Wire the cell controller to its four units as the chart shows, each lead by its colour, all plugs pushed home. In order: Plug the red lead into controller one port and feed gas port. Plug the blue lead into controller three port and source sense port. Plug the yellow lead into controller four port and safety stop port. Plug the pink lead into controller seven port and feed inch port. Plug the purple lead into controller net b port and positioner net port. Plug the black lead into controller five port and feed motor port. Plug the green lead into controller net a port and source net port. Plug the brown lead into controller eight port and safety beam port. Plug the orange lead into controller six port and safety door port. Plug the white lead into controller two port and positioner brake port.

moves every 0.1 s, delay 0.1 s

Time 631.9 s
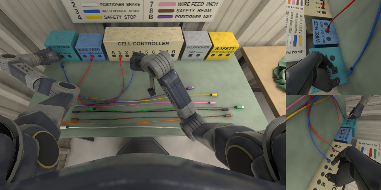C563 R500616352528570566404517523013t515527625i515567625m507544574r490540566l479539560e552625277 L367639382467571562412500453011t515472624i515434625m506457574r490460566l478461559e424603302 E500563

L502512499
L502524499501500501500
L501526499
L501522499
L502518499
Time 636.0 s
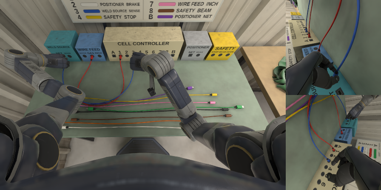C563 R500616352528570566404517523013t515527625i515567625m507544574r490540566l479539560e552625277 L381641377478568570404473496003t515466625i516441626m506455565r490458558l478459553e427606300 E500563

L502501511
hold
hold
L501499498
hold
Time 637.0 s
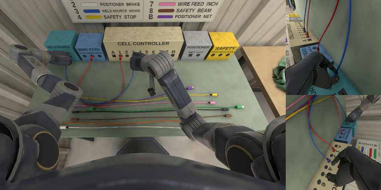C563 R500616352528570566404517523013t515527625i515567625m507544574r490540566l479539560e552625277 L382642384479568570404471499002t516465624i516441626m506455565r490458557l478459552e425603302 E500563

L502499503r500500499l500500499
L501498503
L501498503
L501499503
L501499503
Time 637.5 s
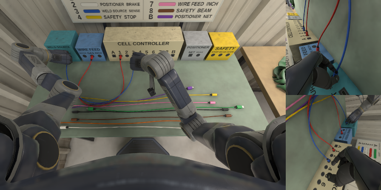C563 R500616352528570566404517523013t515527625i515567625m507544574r490540566l479539560e552625277 L382642386478568570404471498002t516465624i515441626m506455563r490458556l478459551e425602303 E500563

L500498504500500500500t501485495i503517494r500499499
L500498504t501482494i503520493
L501499505t501480492i504522491
R501500500 L501499506t502477491i505525490
L500498507t501475489i505527487
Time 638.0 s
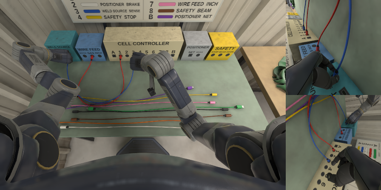C563 R499616352528570566404517523013t515527625i515567625m507544574r490540566l479539560e552625277 L382642388478568570404471499001t517465624i516441626m506455563r490457556l478459551e424601304 E500563

L500498507t501472488i506530486
L500498508
Lt500473488
hold
hold
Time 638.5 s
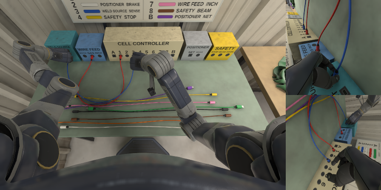C563 R500616352528570566404517523013t515527625i515567625m507544574r490540566l479539560e552625278 L382642389478568570404471499001t517464624i516441626m506455563r490457556l478459551e423599305 E500563

L500499502t500479492i504523491
L501499499500500500500t500493498i501508498
L501499499t500501500i500499500
Rt500501499 L501497498t500502500i500498500
R504499497500501500500t500501500i500499500 L502487491t500503500i500497500
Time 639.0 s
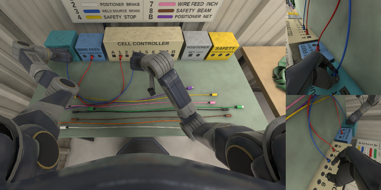C563 R500616352528570566404517523013t515527625i515567625m507544574r490540566l479539560e552625277 L382642388479569569404471499004t517466624i516439627m506455563r490457556l478459551e423600304 E500563

R509499496500503501500 L502477483500499500500t501504500i500497499
R521501494501508502500 L502478480500497500500t499505500i499494499m500502503r500502504l501501504e512507498
R533503492501513503500 L503483482500496500500i500496499m500503505l500501503
R539504491501516503500 L504488485500495500500m500501507r500502507l501502506
R541504491501517503500 L504491486500494499500t499501500r500500504l500500503
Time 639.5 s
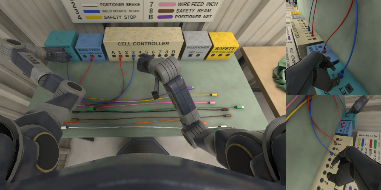C563 R511617349535570562408513537012t515528625i515566625m507544574r490540566l479539560e554627270 L382633380475568569404471494011t516471624i515434625m507458567r490459559l478460554e428603303 E500563

R542505491501518503500 L504492485500493499500m500500504r500500504l500500503
R544505491501518503500 L506494482501492499500i499501500m500500502r500500502l500500502
R545506490502518502500 L509496477502490498500m500500502r500500502
R545507489502518502500 L512497473502488496500m500500502r500500502
R545508488502517501500 L515498469503486495500l501500501
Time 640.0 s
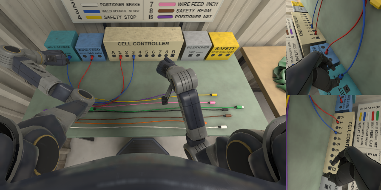C563 R535621344550571549425507566012t515528625i515566625m507544574r490540566l479539560e554631254 L385630370466568565406474478011t516472624i515434625m507457572r490459565l478461558e436611298 E500563

R544508489502517501500 L517500466504484495500m500499502r500501501e530523473
R542508489502516501500 L517502464505483495500
R540508490502515500500 L517502464505483496500
R537508490502514500500 L516502465505484496500
R535508490502513500500 L515503467505484496500
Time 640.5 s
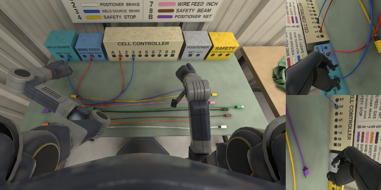C563 R558625338562571534449503586012t515528625i515566625m507544574r490540566l479539560e551631239 L394630351453566558416486448012t515472624i515434625m507457574r490460566l479461559e450624280 E500563

R533508491502512499500 L514504470505484497500
R530508492501511499500 L512504474504484498500
R529507493501511500500 L510503477503483498500
R528507494502511500500 L509503480503483498500
R527508494501511500500 L509505484503483497500
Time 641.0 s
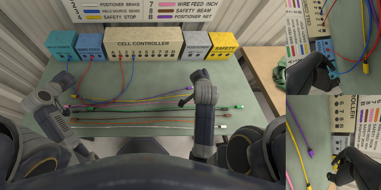C563 R576630334568570521469501595012t515528625i515566625m507544574r490540566l479539560e548629232 L400632336439565545436494423012t515472624i515434625m507457574r490460566l479461559e447631240 E500563

R525508494500510500500 L507506487503482497500
R523508496500509500500 L505505491502482498500
R521508497500508500500 L504505495500483498500
R519507497500507500500 L503506498500482497500
R518507497500507500500 L501506499500482497500
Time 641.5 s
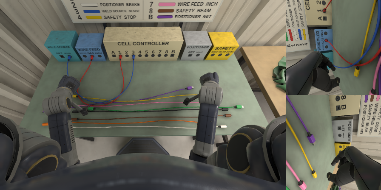C563 R589634331571570509487500599012t515528625i515566625m507544574r490540566l479539560e546629232 L403635330430567526464499407012t515472624i515434625m507457574r490460566l479461559e441627223 E500563

R517507497500507500500 L500505499500483498500
R516507497500507500500 L500505499500483498500
R514506497501506500500 L500504499500485498500
R511504498501504500500 L500503499500489498500
R507502498500502500500 L500502499500494499500
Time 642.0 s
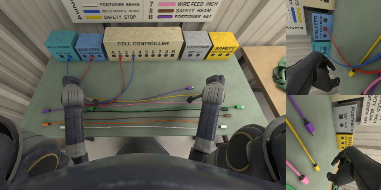C563 R598638330571570501499500600012t515528625i515566625m507544574r490540566l479539560e546630234 L403638329429570504494500400012t515472624i515434625m507457574r490460566l479461559e443629230 E500563

R502500498500501500500
hold
hold
hold
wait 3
L499500498
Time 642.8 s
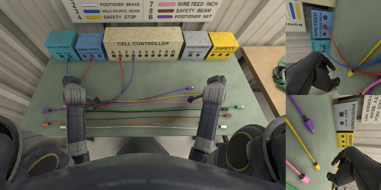C563 R599639329571571500501500600012t515528625i515566625m507544574r490540566l479539560e546630234 L403639329429570501498500400012t515472624i515434625m507457574r490460566l479461559e443629231 E500563

hold
hold
hold
R499510500 L502510497500503500500t500499500i501502500
R499521500 L503520495500507500500t500494499i501506499m500500499r500500499l500500499
R499523499 L502522494501507499500t500498500i501503500m499500500r499500500l500501500
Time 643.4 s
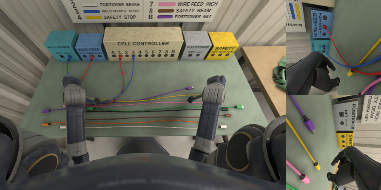C563 R599640329571571500501500600012t515528625i515566625m507544574r490540566l479539560e546630234 L403641329429571503496500400011t515472624i515434625m507457574r490460566l479461559e443629229 E500563

R500519498500499500500 L501519495501505499500t500494498i500506498m500500499r500500499l500500499
R500515499 L500516497500503500500t499502501i499498501m500500501r500500501l500500501
R500512499 L500512499
R500511499 L501510500
R500509499 L501509499t500501500i500499500
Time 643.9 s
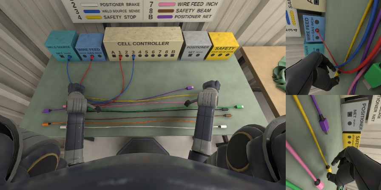C563 R599651329571570500500500600012t515528625i515566625m507544574r490540566l479539560e545629230 L403651328430571509488500401007t515469624i515437626m507457574r490460566l478461559e440626222 E500563

R500505499 L500506498
R500502499
Rt501499500 L499503499
Rt501504500i500496500 Lt500496500i501505500
Rt501505500i501495500 Lt500495500i501505500
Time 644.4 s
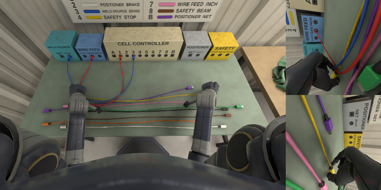C563 R599653330571570500500500600012t514529625i515566625m507544574r490540566l479539560e544629230 L403653328430571509488501401009t515470624i515436626m507457575r490460566l478461560e440626221 E500563

Rt501506500 Lt500495500i501506500
Rt501506500i501494500 Lt500495500i501507500
Rt501505500i501494500 Lt500501500i501508500
Rt501505500i501493500 Lt501496499i501507498
Rt501503499i501495499 Lt501489497i502513496m500500498r500500498l501500499
